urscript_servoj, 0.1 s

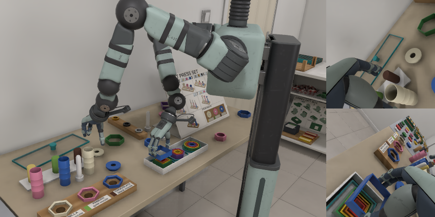R joints 96 -10 37 119 10 46 -45, 280 79 71, -3 1 -100, 52 85 -1, 60, tips 12 3 104, 20 75 105, 5 75 105, -9 36 47. L joints 121 14 -3 109 -22 16 -46, 500 196 146, -1 -1 -100, -86 51 0, 81, tips 12 9 104, 20 -87 105, 5 -88 105, -8 -34 55. Torso joints 806. Base. Camera 65 1129 681, 18 -91 -38, -97 -22 5
servoj([1.6776, -0.1818, 0.6486, 2.0718, 0.1787, 0.7963, -0.7936]) # right
rq_move(66) # right
set_thumb([0.012, 0.003, 0.104]) # right
set_index([0.020, 0.075, 0.105]) # right
set_middle([0.005, 0.075, 0.105]) # right
set_ring([-0.009, 0.036, 0.047]) # right
servoj([2.1081, 0.2413, -0.0523, 1.9101, -0.3829, 0.2739, -0.7999]) # left
rq_move(0) # left
set_thumb([0.012, 0.009, 0.104]) # left
set_index([0.020, -0.087, 0.105]) # left
set_middle([0.005, -0.088, 0.105]) # left
set_ring([-0.008, -0.034, 0.055]) # left
set_torso([0.806])
set_base([0.000, 0.000, 0.0000])

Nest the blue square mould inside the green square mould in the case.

servoj([1.6552, -0.1878, 0.6207, 2.0464, 0.1302, 0.7844, -0.8436]) # right
rq_move(113) # right
set_thumb([0.013, 0.016, 0.104]) # right
set_index([0.020, 0.069, 0.105]) # right
set_middle([0.005, 0.068, 0.105]) # right
set_thumb([0.013, 0.010, 0.104]) # left
set_index([0.020, -0.088, 0.105]) # left
set_base([0.000, 0.000, 0.0001])
